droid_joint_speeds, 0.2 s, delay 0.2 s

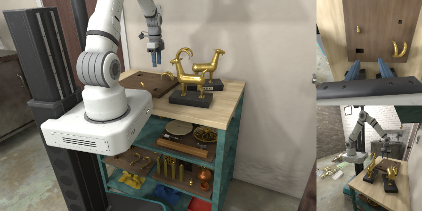R joints -87 30 105 -1 44 96, 86 519 160, 1 0 -100, 15 99 0, 47. Torso joints 525. Base. Camera 451 -588 497, -28 84 -46, 96 29 -6

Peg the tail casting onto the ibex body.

[-0.25, 0.19, 0.14, 0.04, -0.33, 0.45, 0.57, 0.000, 0.000, 0.000, 0.00]
